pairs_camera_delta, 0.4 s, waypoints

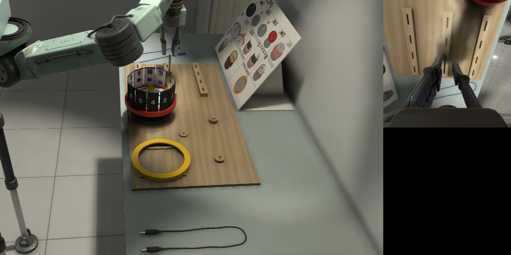R -74 -261 1465, -9 79 61, -97 6 -23, 22. Base. Camera 826, 9 -78 -61

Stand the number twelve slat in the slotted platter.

position x=+1 y=-3 z=+11 rotation rx=+0.2 ry=+3.5 rz=+2.5 | base forward=+0 left=+0 turn_left=+0.0
